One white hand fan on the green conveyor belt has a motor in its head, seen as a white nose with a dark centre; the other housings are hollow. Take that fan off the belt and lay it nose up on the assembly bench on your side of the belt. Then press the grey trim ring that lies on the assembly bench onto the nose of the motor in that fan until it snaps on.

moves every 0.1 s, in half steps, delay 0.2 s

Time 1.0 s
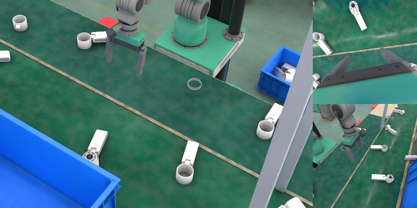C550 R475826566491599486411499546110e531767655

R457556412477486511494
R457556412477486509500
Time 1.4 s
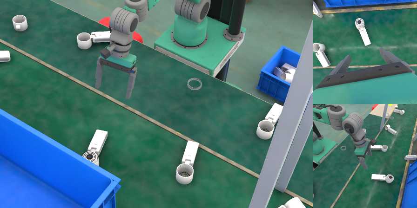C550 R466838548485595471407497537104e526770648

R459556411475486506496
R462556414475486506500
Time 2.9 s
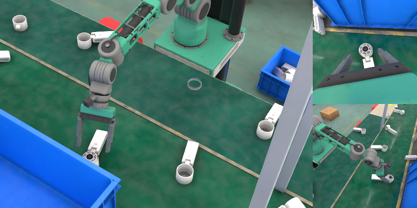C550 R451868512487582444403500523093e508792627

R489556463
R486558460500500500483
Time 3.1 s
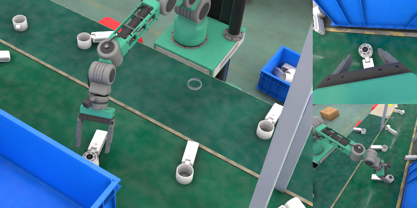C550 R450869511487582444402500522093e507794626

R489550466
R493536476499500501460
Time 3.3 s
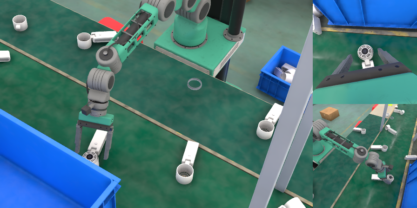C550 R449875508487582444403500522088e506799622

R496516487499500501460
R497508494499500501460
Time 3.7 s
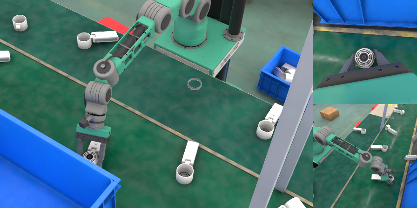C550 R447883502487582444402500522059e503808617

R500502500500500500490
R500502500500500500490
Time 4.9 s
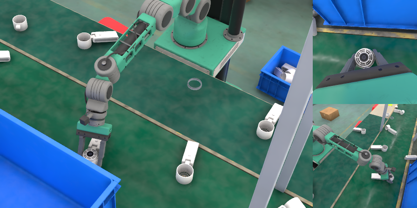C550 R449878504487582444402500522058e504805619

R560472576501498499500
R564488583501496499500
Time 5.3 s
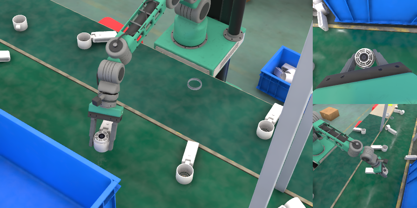C550 R459869517487581443402500522058e512788630

R568500585
R568500585501496499500
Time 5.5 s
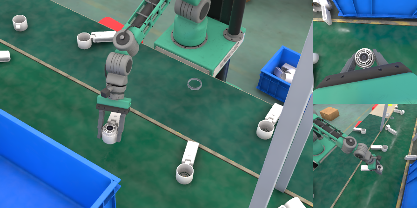C550 R466869525488581443402500521058e517782637

R568500585501496499500
R568500585
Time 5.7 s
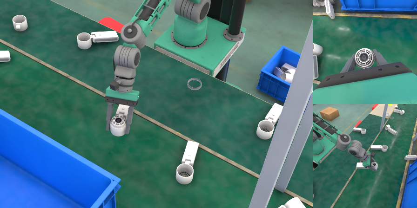C550 R473869534488581443402500520058e522776644

R567500583
R567500583503496500500
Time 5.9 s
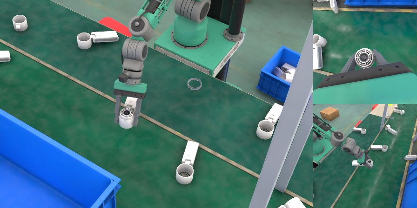C550 R480869543489581443402500518058e528773652

R567498583e553492580
R568500585503496497500e553496583
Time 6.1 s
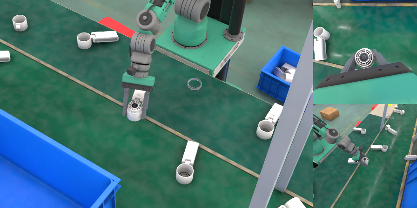C550 R487869551489581443402500518058e533770660

R568500585503496497500e551500585
R567502583501496499500e550502583
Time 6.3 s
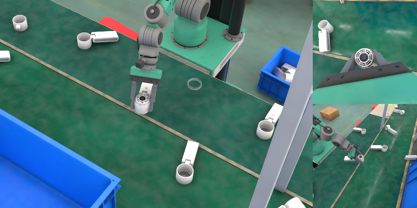C550 R494869560490581443401499517058e539769668

R564510580501496499500e547510580
R553526566e533514561
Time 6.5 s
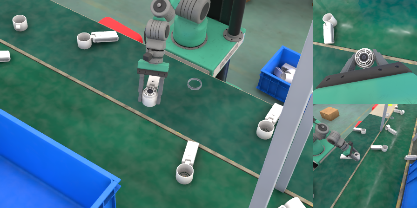C550 R501869569491581443401500516058e544769677

R540544548e517512534
R524552530
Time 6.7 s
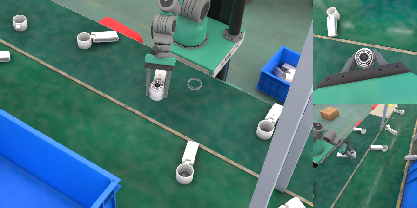C550 R507870577491581442401500514058e550769686

R513548516
R504538507
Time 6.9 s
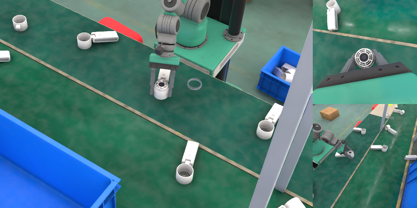C550 R511875581492581443401500514058e552771691

R501528501
R500514500
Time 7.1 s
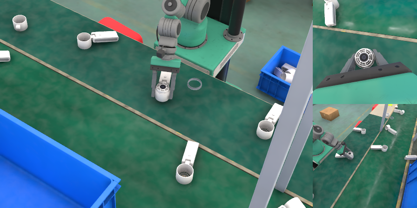C550 R512880582492582443401500514058e551771690

hold
hold
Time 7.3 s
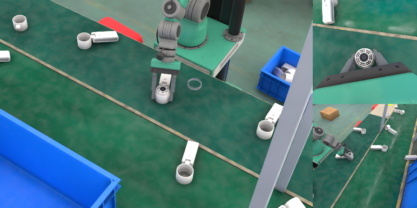C550 R512883582492582443401500514058e550771688

R500502500500500500526
hold
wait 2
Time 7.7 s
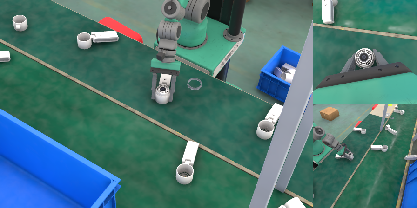C550 R512883583492582443401500514058e550771688

R500500500
hold
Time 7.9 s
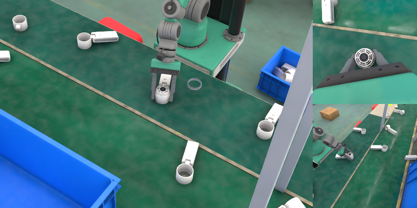C550 R512883583492582443401500514064e550771688

hold
hold
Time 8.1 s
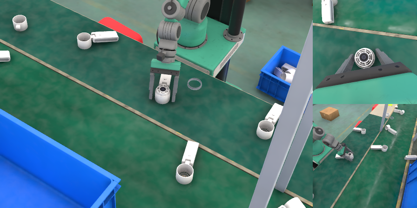C550 R512883583492582443401500514082e550771688

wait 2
R500478500
R501454501
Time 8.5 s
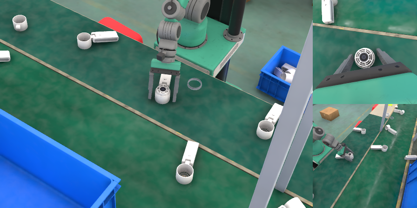C550 R512883583492582443401500514084e550771688

R506434503
R510428507503500500500
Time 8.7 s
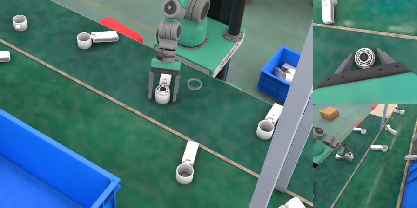C550 R512882583492582443401500514084e551771689

R521442515511500497500
R535462524520500497500
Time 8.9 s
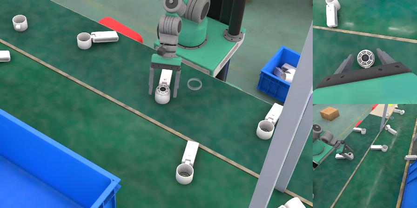C550 R513875583492581443401500514084e553771693

R548484534530498496500
R557496539535500496500
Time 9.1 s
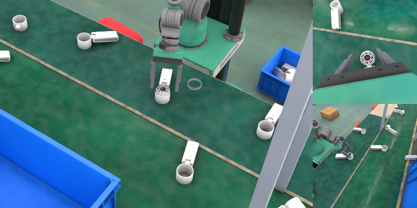C550 R514868584492583445401500514084e555772698

R562506545537500494500
R564508546537500494500
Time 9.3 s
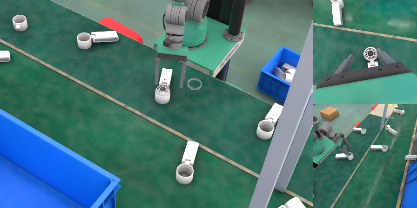C550 R519866588493588453401500514084e553772701

R564508546540500494500
R562512545540500494500
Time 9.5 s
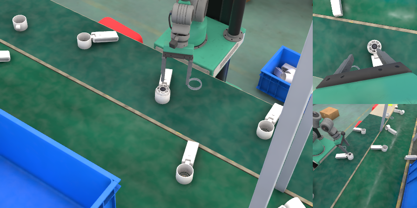C550 R526866592495593465401500514084e549772702

R555518541537498494500
R548526537534498494494
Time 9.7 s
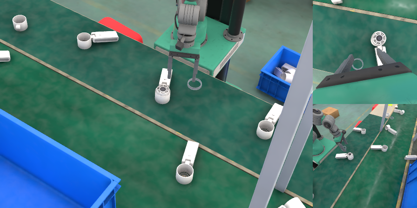C550 R532867597496597477401500514084e546770700

R540544528524500496500
R531556520510500499492
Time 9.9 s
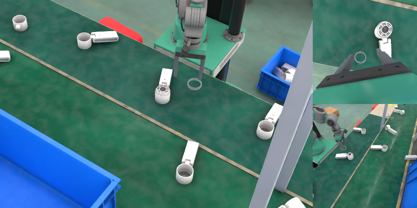C550 R538868601498599490401500514084e544769696

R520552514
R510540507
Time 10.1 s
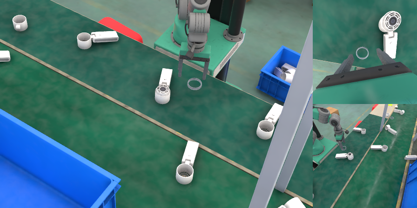C550 R542872604499600499401499514084e543768691

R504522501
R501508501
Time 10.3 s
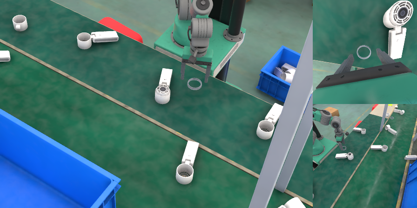C550 R545878606499600501401499514079e542768688

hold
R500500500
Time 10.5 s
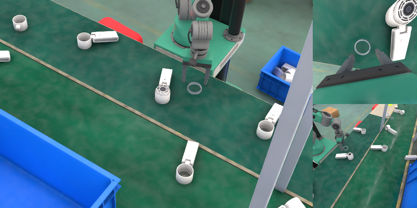C550 R545881606499600500401499514076e542768687

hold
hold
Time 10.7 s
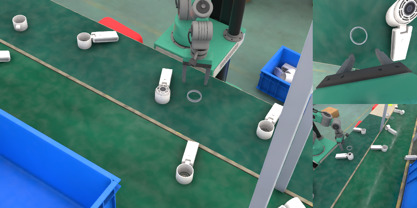C550 R545881606500600500401500514076e542768688

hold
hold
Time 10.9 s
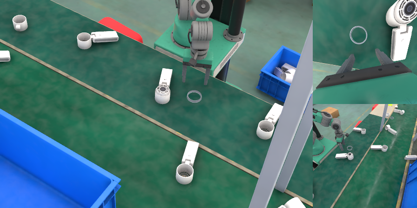C550 R545881606500600500401500514076e542768687

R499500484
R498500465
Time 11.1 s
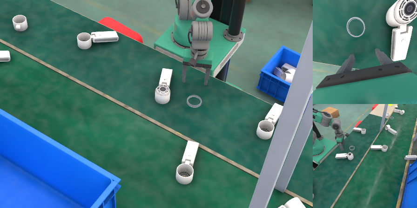C550 R545881606500600500401500514076e542768687

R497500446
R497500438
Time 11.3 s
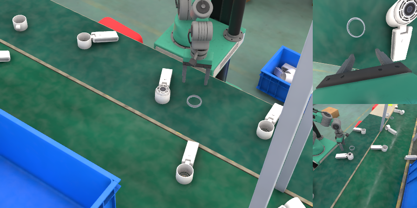C550 R545881605500600500401500514076e542768686

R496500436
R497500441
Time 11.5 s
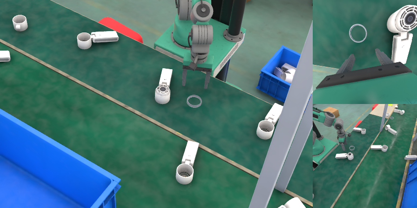C550 R545881600500600500401500514076e543767680

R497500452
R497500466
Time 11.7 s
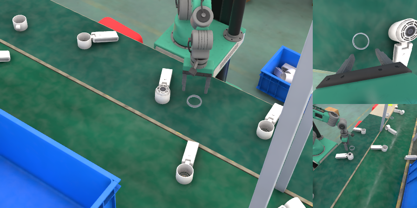C550 R545881593500600501401500514076e543767673

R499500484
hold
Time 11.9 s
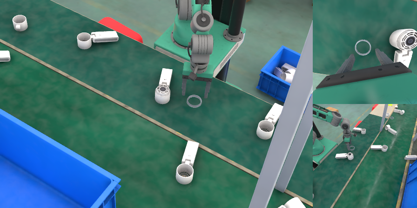C550 R544881588500600501401500514076e543767668

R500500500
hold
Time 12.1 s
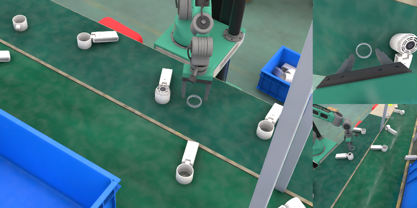C550 R544881586500600501401500514076e543767666

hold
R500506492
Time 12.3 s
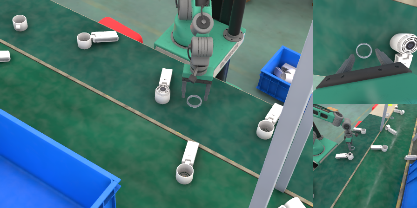C550 R544881585500600500401500514076e543767666

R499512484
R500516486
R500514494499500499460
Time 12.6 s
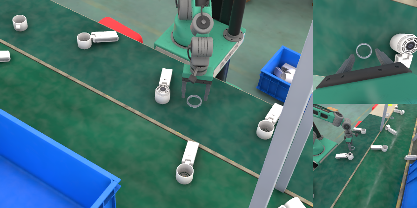C550 R544881585500600500401500514076e543767666

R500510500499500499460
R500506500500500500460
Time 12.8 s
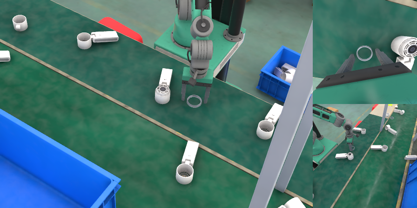C550 R544883583500600500401500514076e543768663

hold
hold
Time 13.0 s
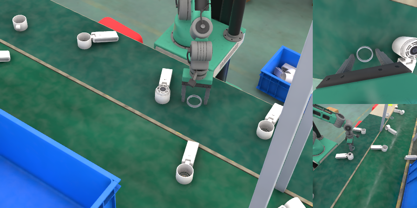C550 R544884583500600500401500514076e543768663

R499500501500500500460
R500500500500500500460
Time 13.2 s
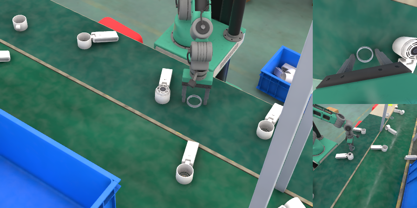C550 R544885583500600500401500514068e543768662

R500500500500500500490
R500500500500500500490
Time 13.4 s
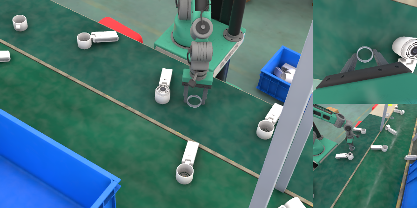C550 R544885583500600500401500514058e543768663

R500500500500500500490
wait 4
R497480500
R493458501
